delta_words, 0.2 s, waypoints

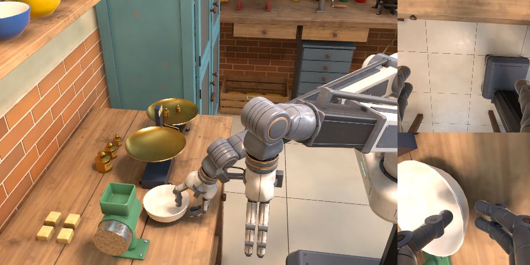R -49 852 881, -42 90 14, 85 44 -27, 27, tips 0 -22 145, 12 22 146, -12 21 147. L 110 612 590, 0 100 0, 15 0 99, 126, tips 0 75 145, 12 -74 147, -12 -74 147. Camera 896, -1 55 83, 100 1 0

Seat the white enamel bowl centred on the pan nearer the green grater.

R right 0 open 1t500499500i500500500m500500500 L right 0 tipaway 0
